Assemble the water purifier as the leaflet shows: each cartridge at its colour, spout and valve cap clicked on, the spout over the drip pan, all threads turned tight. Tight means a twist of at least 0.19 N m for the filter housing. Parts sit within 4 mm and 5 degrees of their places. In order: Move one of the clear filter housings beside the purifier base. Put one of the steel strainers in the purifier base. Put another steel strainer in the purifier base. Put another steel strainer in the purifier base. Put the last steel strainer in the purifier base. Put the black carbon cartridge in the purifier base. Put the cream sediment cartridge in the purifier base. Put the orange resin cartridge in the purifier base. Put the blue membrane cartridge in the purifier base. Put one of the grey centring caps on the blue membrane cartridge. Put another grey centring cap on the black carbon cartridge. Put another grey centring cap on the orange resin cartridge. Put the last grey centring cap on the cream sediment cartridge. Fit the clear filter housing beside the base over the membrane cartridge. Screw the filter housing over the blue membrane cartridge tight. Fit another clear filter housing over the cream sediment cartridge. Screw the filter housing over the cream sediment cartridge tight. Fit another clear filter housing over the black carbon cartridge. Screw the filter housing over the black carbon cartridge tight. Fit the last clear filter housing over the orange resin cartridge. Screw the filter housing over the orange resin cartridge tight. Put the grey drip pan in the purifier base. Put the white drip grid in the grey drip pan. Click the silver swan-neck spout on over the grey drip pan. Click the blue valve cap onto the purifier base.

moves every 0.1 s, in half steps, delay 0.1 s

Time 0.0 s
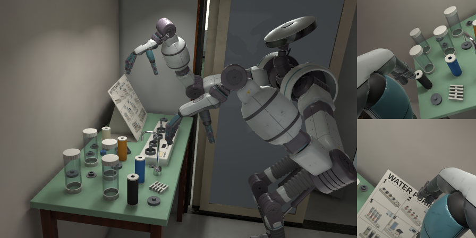C521 R462583632500600500400500493119t521486652i530630654m506630655e537614690 L521605476500600500600500507119t521513652i530370654m506370654e636619457

hold
R500496500 L500496500
R500484500e501486498 L500484500e507476495
R502468501e503472497 L500468500e512454492
R503452500e504460493 L503454500e512442492
R503446500e502454489 L503446500e508442494
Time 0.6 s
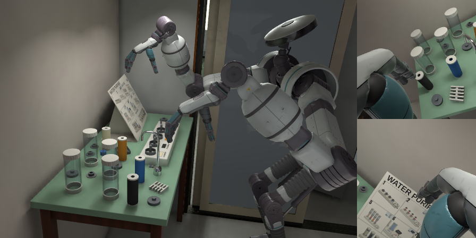C521 R462578632500600500400500494119t521486652i530630654m506630655e537608689 L521600476500600500600500507119t521513652i530370654m506370654e637611455

R500446500e503454487 L500446500500500503500e507444495
R500452500500500503500e505458491 L500454500e507450498
R500456500e507460492 L500458500e506452500
R500454500e507456492 L500456500e504450498
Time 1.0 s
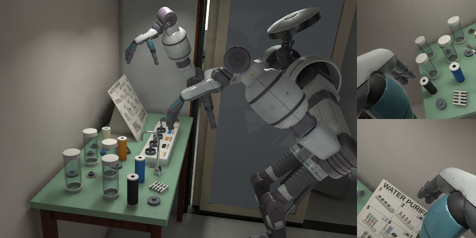C521 R463567632499600500400499494119t521486652i530630654m506630655e538599687 L522590476499600500600501507119t521513652i530370654m506370654e638600455

R500454500e507454492 L500454500e503450500
R501454498e507454492 L500454500e504452501
R500454500e508454494 L500454500e504450501
R500454500e509454492 L500454500e504450501
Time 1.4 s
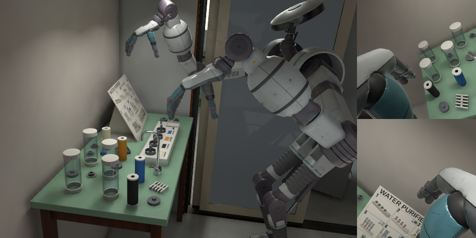C521 R463557632499600500400499494119t521486652i530630654m506630655e539589686 L522580476499600500600501507119t521513652i530370654m506370654e639590455

R502456501e511454494 L500454500e504450501
R501454498e512452492 L500456500e506450502
R500460500e515456492 L500460500e507450504
R498466499e518458492 L500464500e510452504
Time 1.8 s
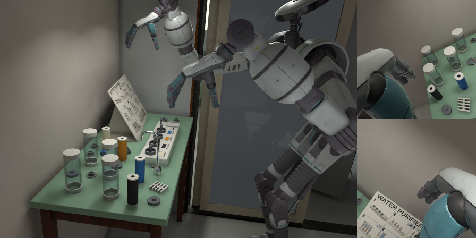C521 R463548632499600500400499494119t521486652i530630654m506630655e542579684 L522570476499600500600501507119t521513652i530370654m506370654e640579455

R497482500501500498500e521468494 L500478500e513458503
R497498500500500497500e515486492 L499496502500500497500e509474502
R497508500e507502492 L497506500
hold
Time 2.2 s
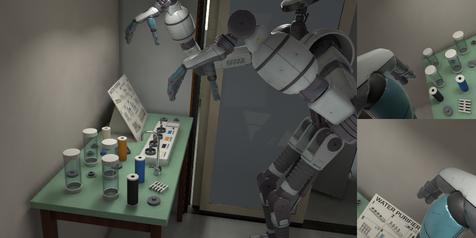C521 R463544632500600500400500493119t521486652i530630654m506630655e545576682 L522567477500600500600500507119t521513652i530370654m506370654e641573456

hold
hold
hold
hold
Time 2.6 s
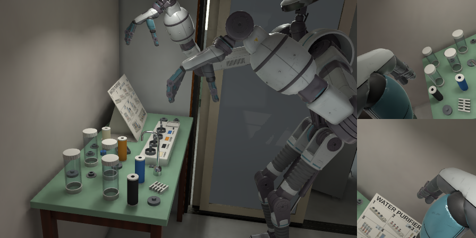C521 R462545632500600500400500494119t521486652i530630654m506630655e545576682 L521567476500600500600500507119t521513652i530370654m506370654e641574456

B501502499
B501505499
B502508498
B503510498
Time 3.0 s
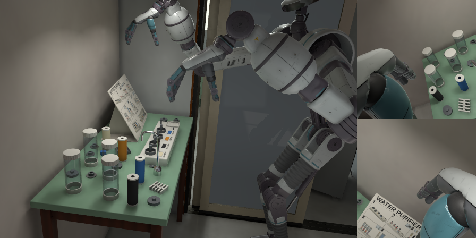C521 R462545632500600500400500494119t521486652i530630654m506630655e545576681 L521567476500600500600500507119t521513652i530370654m506370654e640574454

B504513497
B504515496
B505517495
B506519495
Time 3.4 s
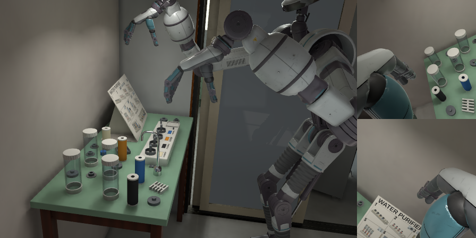C521 R461545628500600500400500495119t521486652i530630654m506630655e544576676 L518567472500600500600500506119t521513652i530370654m506370654e637574448

B507522495
B507524494
B507527494
B508529493
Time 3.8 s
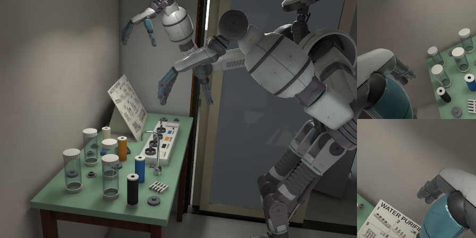C521 R459545622500600500400500496119t521486652i530630654m506630655e543576669 L514567465500600500600500504119t521513652i530370654m506370654e632574439

B509530493
B510531492
B510533492
B510535491
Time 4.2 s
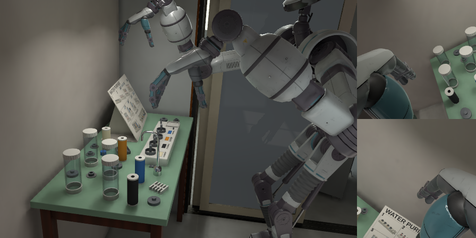C521 R456545614500600500400500498119t521486652i530630654m506630655e541576658 L508567455500600500600500502119t521513652i530370654m506370654e625574427

B511537491
B511538490
B512539490
B512540490
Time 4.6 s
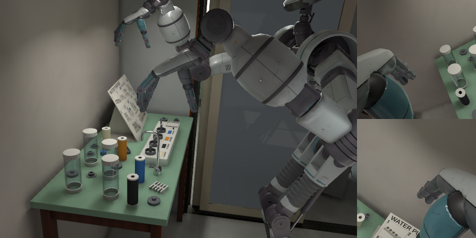C521 R453545604500600500400500501119t521486652i530630654m506630655e538576646 L500567444500600500600500499119t521513652i530370654m506370654e616574413

B512541490
B512541490
B512542490
B513542490
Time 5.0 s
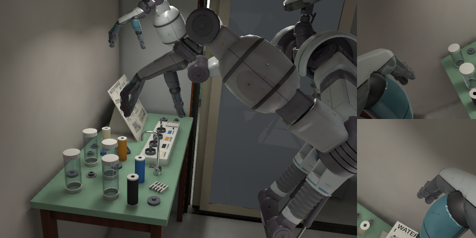C521 R448545594500600500400500504119t521486652i530630654m506630655e535576633 L490567432500600500600500497119t521513652i530370654m506370654e606574397

B513542489
B513542489
B512542490
B512542490
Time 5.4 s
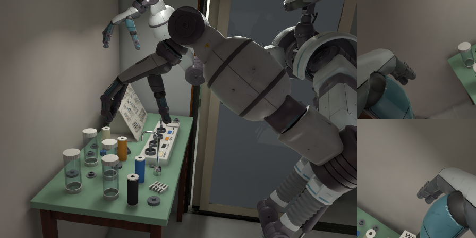C521 R443545583500600500400500507119t521486652i530630654m506630655e531576620 L480567421500600500600500494119t521513652i530370654m506370654e595574382

B512542490
B512541490
B512540490
R499502502 B512539490
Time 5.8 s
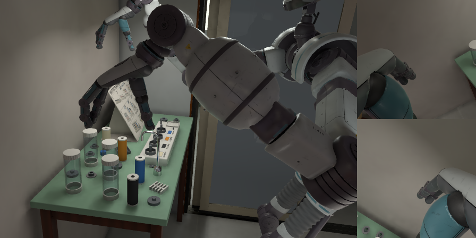C521 R438545572500600500400500510119t521486652i530630654m506630655e527576607 L471567409500600500600500491119t521513652i530370654m506370654e584574367

B512538490
B511537491
B510536491
B510534492
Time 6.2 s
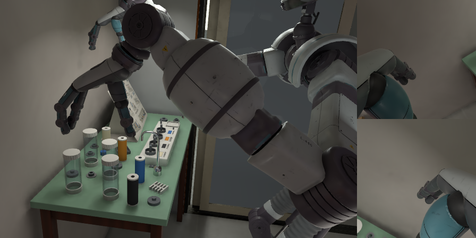C521 R433545563500600500401500513119t521486652i530630654m506630655e523576595 L461567399500600500599500488119t521513652i530370654m506370654e574574354

B510532492
B509531493
B508529493
B508527493
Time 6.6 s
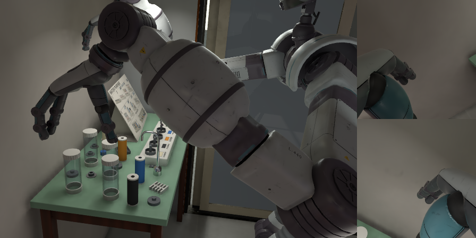C521 R428545555500600500401500515119t521486652i530630654m506630655e520576585 L453567390500600500599500486119t521513652i530370654m506370654e565574343

B508525493
B507523494
B506520495
B505518496
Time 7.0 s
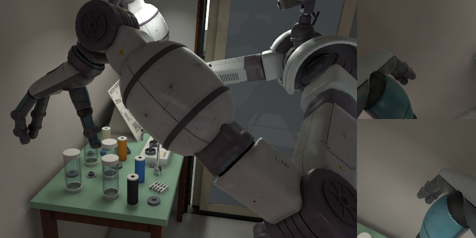C521 R425545549500600500401500517119t521486652i530630654m506630655e517576578 L447567384500600500599500484119t521513652i530370654m506370654e558574335

B504516496
B504513497
B503511497
B502508498
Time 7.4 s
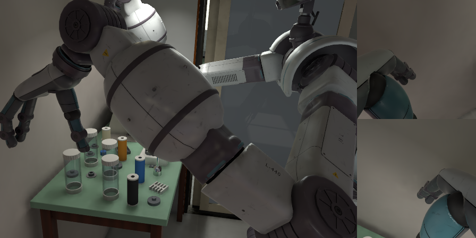C521 R423545545500600500402500518119t521486652i530630654m506630655e515576574 L443567380500600500599500483119t521513652i530370654m506370654e554573331

B501506498
hold
hold
hold
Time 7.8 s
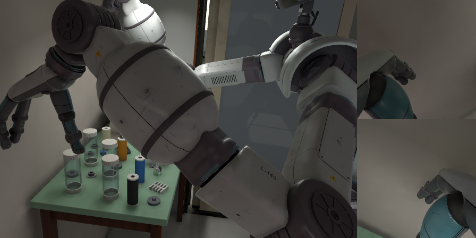C521 R422545544500600500402500518119t521486652i530630654m506630655e515576573 L442567379500600500598500482119t521513652i530370654m506370654e553574329

hold
hold
hold
hold
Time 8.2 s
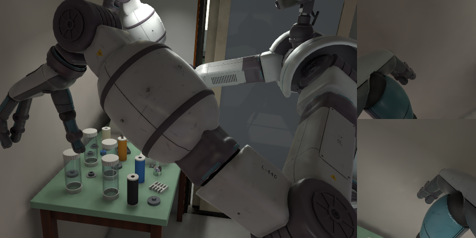C521 R422545545500600500402500518119t521486652i530630654m506630655e515576573 L442567379500600500598500482119t521513652i530370654m506370654e553574330

Li499500500m500508500
Li496500500m500532494
Li493500499m501562471
Li493500499m502564445
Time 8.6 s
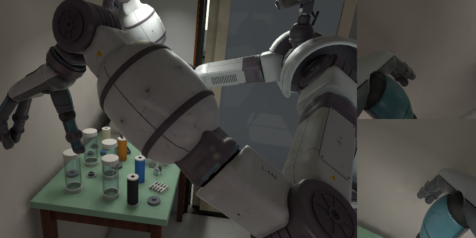C521 R422545544500600500402500518119t521486652i530630654m506630655e515576573 L442567379500600500598500483112t521514652i527371654m506391652e553574329

hold
hold
Lm501503491
Lm501501493
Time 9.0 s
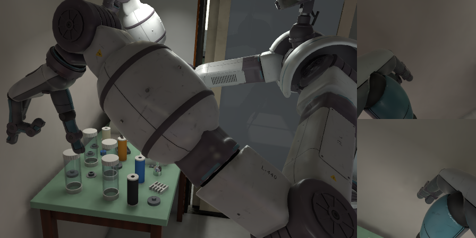C521 R422545544500600500402500518119t521486652i530630654m506630655e515576573 L442567379500600500598500483086t521514652i522371653m508445599e553574329

hold
hold
hold
R498516496e507504514 Lt500499500i500505501
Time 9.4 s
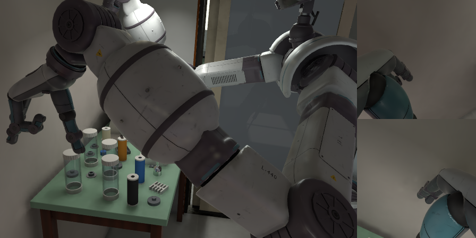C521 R422545544500600500402500518119t521486652i530630654m506630655e515576573 L442567379500600500598500483085t521514652i522371653m509446593e553574329

R497534495e513508530 Lt500496501i500511502
R495554493e520512544 Lt500493502i500513502
R494560492e519520536 Lt500491501i500513501
R494554492e515524519 Lt500489500i500511500
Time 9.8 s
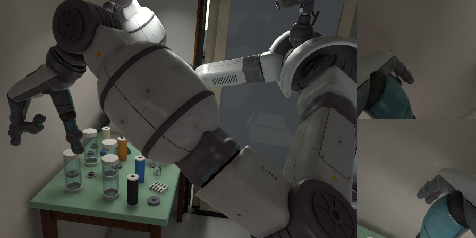C521 R422553543500600500402500518119t521486652i530630654m506630655e518578580 L442567379500600500598500482074t522509653i522383655m509446593e553574329

R497540492 Lt500489500i500511500
R497520495 Lt500490500i500511495
Lt500490500i501511489
R500498500 Lt500490499i502510484
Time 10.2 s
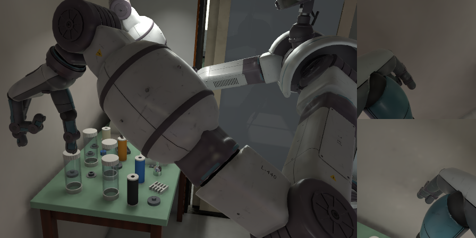C521 R421560542500600500402500518119t521486652i530630654m506630655e519582580 L442567379500600500598500483053t522496653i522398652m509446593e553574329

Lt500490494i501503492
Lt501490486i501502493
Lt502490485i500500499
Lt501490497i501508495m500500498
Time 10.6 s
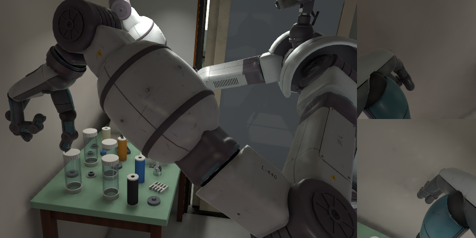C521 R421560542500600500402500518119t521486652i530630654m506630655e519582580 L442567379500600500598500482036t523482645i524405639m509446593e553574329

Lt499503504i500500499m500500499
Ri499500500m500497500 Lt500500497i500499499
Ri497500500m500476497 Lt500498496i500501500
Ri494500499m501442479 Lt501488495i501509498m500500497
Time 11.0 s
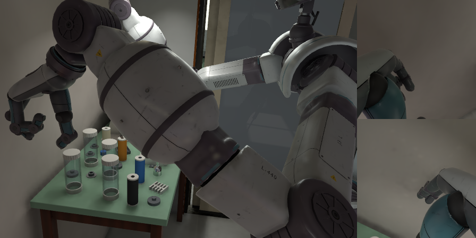C521 R421560542500600500402500518119t521486652i529630654m506628654e519582580 L442567379500600500598500483032t523479641i524407637m509446592e553574329

Ri493500499m502432450 Lt501484495i502515495m500500496
Rm502452445 Lt501485495i502512496
Rm502481461 Lt501491493m500500496
Li500501500m500500496
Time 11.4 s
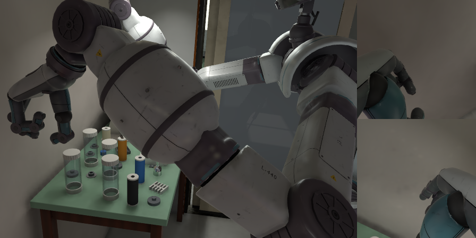C521 R421560542500600500402500518086t521486652i522629653m508556602e519582580 L442567379500600500598500482008t524462635i526421633m509446588e553574329

Rm500499495 Lt501500498m500500496
Rm500500498 Lm500500496
Lt499509501i499494502m500500507
Lt499512503i498490502
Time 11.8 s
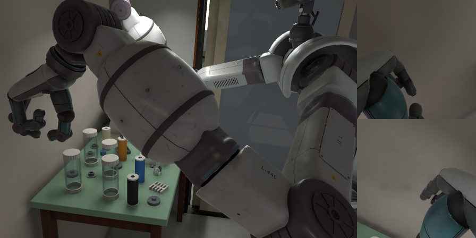C521 R421560542500600500402500518085t521486652i522629653m508555593e519582580 L442567379500600500598500483007t525461632i526421633m509446583e553574329

Lt499513502i498488502
Lt499511502i498490502m500500503
Li499494502
R500510500t500503501i499490502 L502504507500504500500t500503501
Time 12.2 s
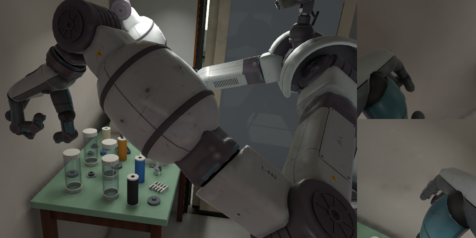C521 R421560542500600500402500518086t521486652i522629653m508555593e519582580 L442567379500600500598500482028t524476635i524408636m509446592e553574329

R498530496t500506501i499486502 L507516522500510500500
R497558495t500509501i500485501 L514530542500520500500
R495584493t500511500i500488500 L521544561500530500500
R494600492t500511500i500495500 L525550575500536500500
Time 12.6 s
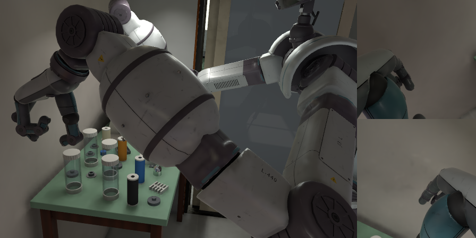C521 R421568541500600500402500518070t522494653i521614654m508555593e522588580 L444571385500600500596500473030t524477635i524407637m509446592e554577330

R495606490t500511500i500495500 L528554580500538500500
R495606490t500506500 L528554580501538498500
R495606490t500506500i500497500 L528556580501538498500
R495606490500500500500t500503500i500497500e533552502 L526554579501538498500
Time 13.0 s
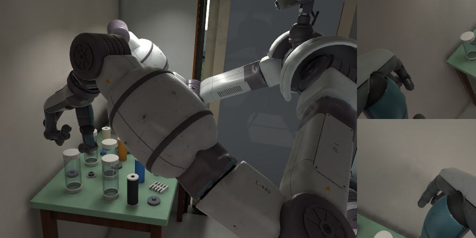C521 R420589539500600500402500518056t522505653i521608654m508555593e529601580 L449583401500600499585499448030t524477635i524407637m509446592e553584333

R497606492t500508500i501492500m500500497 L526554579503540500500
R495604493t500502500i500500501m500499500 L526554579503538500500
R497598495i500502500 L526556579501538498500
R498582496m500500501 L528554578500538500500
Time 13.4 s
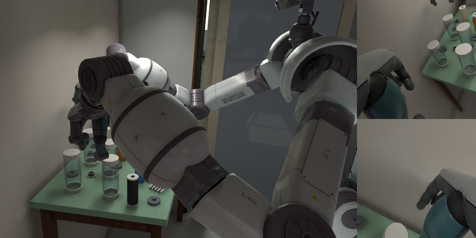C521 R419611537501600500402501518048t522511653i522604655m508554592e535611579 L455594417500600499568500427030t524477635i524407637m509446592e550592338

R500564497 L528554578500538500500
R500540500 L528554580501538498500
R500518500 L526556579501538498500
L526556579501538498500
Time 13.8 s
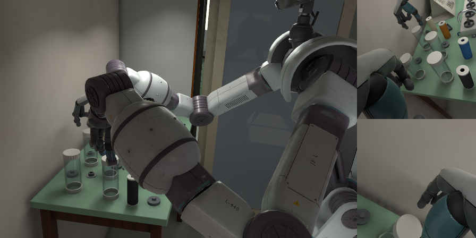C521 R419622537501600500402501518051t522509653i522607654m508554593e538615579 L460605434500600499545499411030t524477635i524407637m509446592e546600345

L528556578501538498500
L528556578501538498500
L526558576500538500500
L525560575500538500500
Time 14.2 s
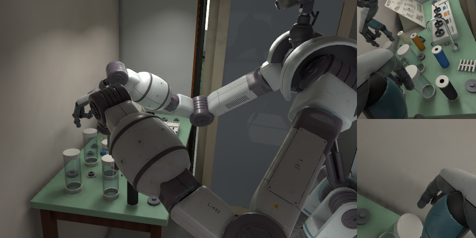C521 R419623537500600500402500518051t522509653i522607654m508554593e538615579 L466617450500600499519499402030t524477635i524407637m509446592e541607355

L525560575502538501500
L523562571503536500500
L522562562500534500500
L516560546500528500500
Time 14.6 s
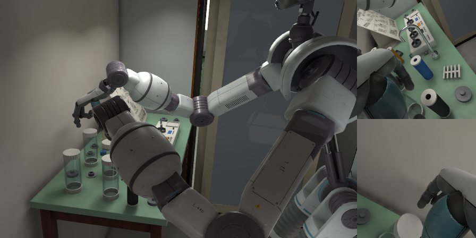C521 R419623537500600500402500518051t522509653i522607654m508554593e538615579 L470630465500600500492500400030t524477635i524407637m509446592e537614365

L509552526500516500500
L503538508
hold
L501504498
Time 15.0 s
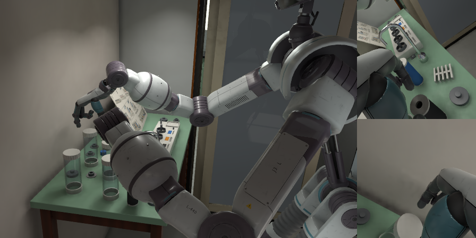C521 R419623537500600500402500518051t522509653i522607654m508554593e538615579 L472639470500600500482499402030t524477635i524407637m509446592e537617368

hold
hold
R500502500
R500502500t500502500i500498500
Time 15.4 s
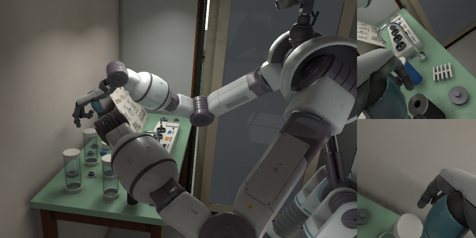C521 R419623537500600500402500518051t522509653i522607654m508554593e538615579 L472640470500600500482500402030t524477635i524407637m509446592e537617368

R500514500t500506500i500494500
R500526500t500509500i500491500
R500532500t500511500i500490500
R499526502t500501500i500498500
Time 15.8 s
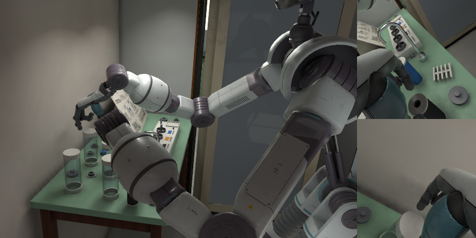C521 R419627537500600500402500518038t522517653i522598654m508554593e540617579 L472640470500600500483500402030t524477635i524407637m509446592e537617368

R500516500t500509499i501490499m500500498
R500508500t501519497i502481497m500499496
R500502500t502530494i504471494
Rm500500496
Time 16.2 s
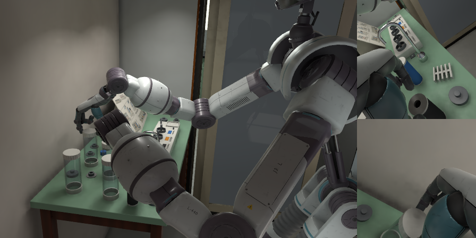C521 R419629537500600500402500518032t521521653i522594654m508554589e540618578 L472639470500600500483500402030t524477635i524407637m509446592e537617368

Rt502530494i504471494m500500496
Rm500500496
Rt502529494i503473494m500500496
Rt502526495i503475495m500500496
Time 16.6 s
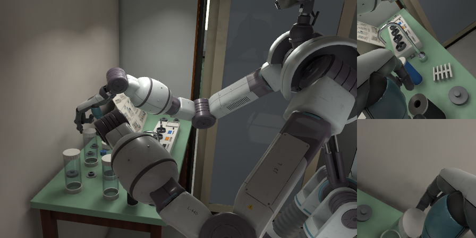C521 R419629537500600500402500518032t521521653i522593654m508554584e540618578 L472640470500600500483500402030t524477635i524407637m509446592e537617368

Rt502524496i503477496m500500496
R500500500t502523496i503479496m500500497
R505484507t502521496i503480496m500501497
R511466515t502520497e497486519
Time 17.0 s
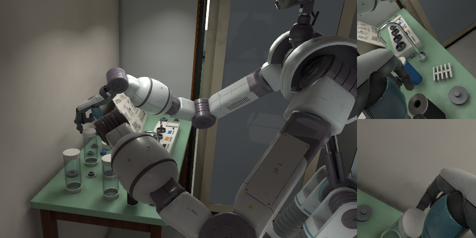C521 R419628537500600500402500518032t521521653i522594654m508554580e540618579 L472640470500600500483500402030t524477635i524407637m509446592e537617368

R531454541i503481497m500502498
R552456565t501519497
R566464582
R569468588
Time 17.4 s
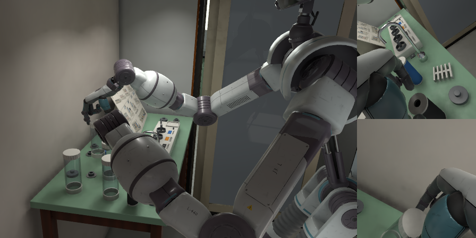C521 R428620549500600500402500518034t522521653i522594655m508556578e546617589 L472640470500600500483500402030t524477635i524407637m509446592e537617368

R569476588
R571478586i502482497 L500500500
R571478586
R572478587e563492568
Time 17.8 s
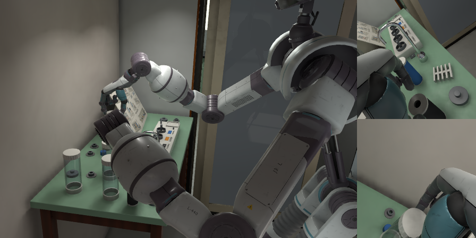C521 R442615567499600500402499518034t522521653i522594655m508556578e558618603 L472639470500600500483500402030t524477635i524407637m509446592e537617368

R571480589
R571482589
R569482588
R569480588
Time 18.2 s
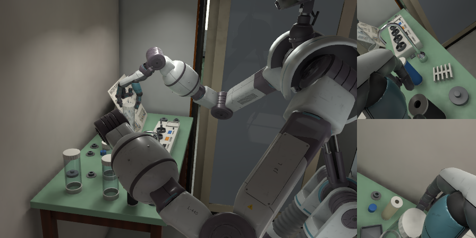C521 R457611585500600500402500518034t522521653i522594655m508556578e573617616 L472639470500600500483500402030t524477635i524407637m509446592e537617368

R569482588
R571482589
R571482589
R571482589
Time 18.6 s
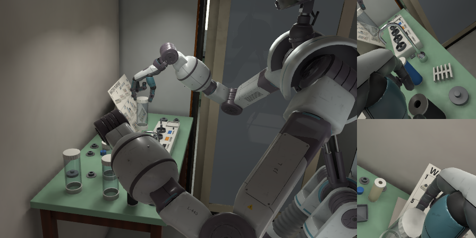C521 R471607603500600500402500518034t522521653i522594655m508556578e589613627 L472639470500600500483500402030t524477635i524407637m509446592e537617368

R571484586
R569486588
R569488588
R571490589
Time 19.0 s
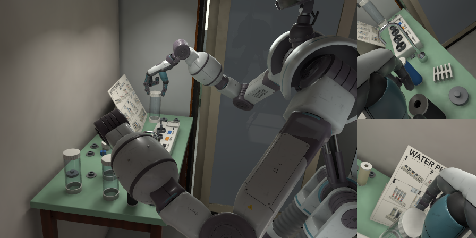C521 R485604621500600500402500518034t522521653i522594655m508556578e607608636 L472639470500600500483500402030t524477635i524407637m509446592e537617368

R572492587
R572496587
R571502586e573494505
R569506588e566504497
